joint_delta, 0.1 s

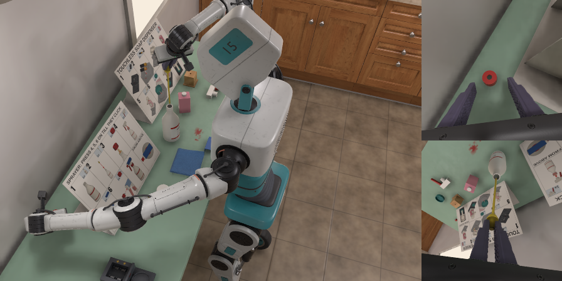R joints 147 17 -105 99 -65 101 -67, 417 -122 405, 39 -35 -85, 67 74 1, 11. L joints 91 51 -120 39 -28 63 -83, 622 445 67, 35 -47 -81, -79 -61 1, 66. Torso joints 401. Base. Camera -166 994 1457, 22 -61 -76, -93 -37 3

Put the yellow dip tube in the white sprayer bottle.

R500500500500500500500489 L502502498507497490504500 B500500500
